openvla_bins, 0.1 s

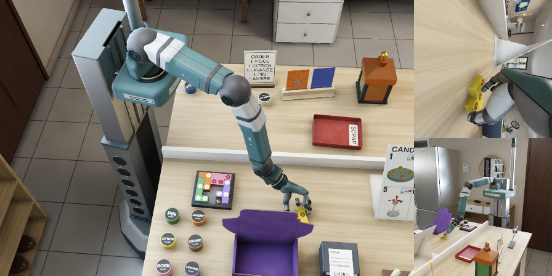R 342 277 1687, 16 97 19, 98 -17 6, 38, tips 15 9 124, 15 81 126, 6 44 63. Base. Camera 2373, -6 -59 -81

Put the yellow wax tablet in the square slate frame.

128 127 127 128 128 128 109 128 128 128 128 126 128 128 129 130 128 128 128
